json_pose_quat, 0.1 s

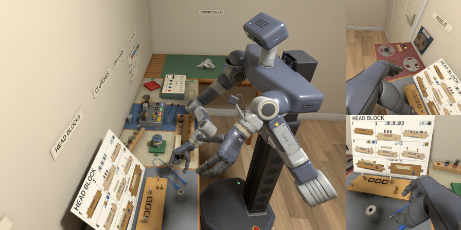R 429 179 103, 17 58 -80, 96 -27 0, 26, tips 15 18 124, 15 76 125, 6 43 74, -10 40 66, -21 40 59. L 376 395 418, 67 -37 -65, -28 -93 24, 96, tips 15 12 123, 21 -106 124, 4 -106 125, -13 -107 122, -28 -104 102. Base. Camera 514 922 972, -7 -80 -59, -100 9 -1
{"right": {"position": [0.429, 0.179, 0.103], "rotation": [0.192, -0.756, -0.571, -0.256], "gripper": 0.026, "thumb": [0.015, 0.018, 0.124], "index": [0.015, 0.076, 0.125], "middle": [0.006, 0.043, 0.074], "ring": [-0.010, 0.040, 0.066], "little": [-0.021, 0.040, 0.059]}, "left": {"position": [0.376, 0.395, 0.418], "rotation": [0.166, 0.904, -0.085, 0.384], "gripper": 0.096, "thumb": [0.015, 0.012, 0.123], "index": [0.021, -0.106, 0.124], "middle": [0.004, -0.106, 0.125], "ring": [-0.013, -0.107, 0.122], "little": [-0.028, -0.104, 0.102]}, "base": [0.000, 0.000, 0.000]}

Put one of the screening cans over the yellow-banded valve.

{"right": {"position": [0.420, 0.217, 0.101], "rotation": [0.201, -0.751, -0.568, -0.270], "middle": [0.006, 0.044, 0.074], "little": [-0.022, 0.040, 0.058]}, "left": {"rotation": [0.166, 0.904, -0.086, 0.384]}}
